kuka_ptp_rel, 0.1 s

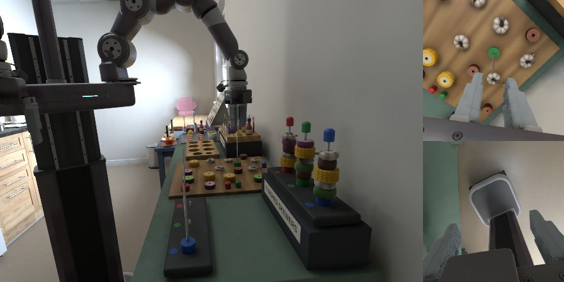R joints -17 9 32 124 0 15 31, 309 -113 231, 0 0 -100, -26 -97 0, 94. L joints 58 32 34 83 0 32 -60, 279 536 184, -1 -2 -100, 3 100 -2, 30. Torso joints 890. Base. Camera 921 -23 317, -81 55 -23, 57 82 -4

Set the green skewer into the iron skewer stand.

L: PTP_REL {A1 0.13, A2 0.13, A3 0.45, A4 0.16, A5 0.15, A6 -1.05, A7 -0.26}
